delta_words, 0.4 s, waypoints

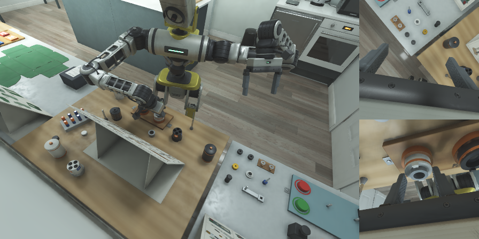R -63 637 594, 24 90 37, -86 2 50, 49. L 336 400 509, 7 88 -47, -99 0 -16, 110. Base. Camera 704, 5 75 66, 100 -7 0

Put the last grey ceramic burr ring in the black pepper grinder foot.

R up 2 near 1 tipaway 0 open 2 B500500500
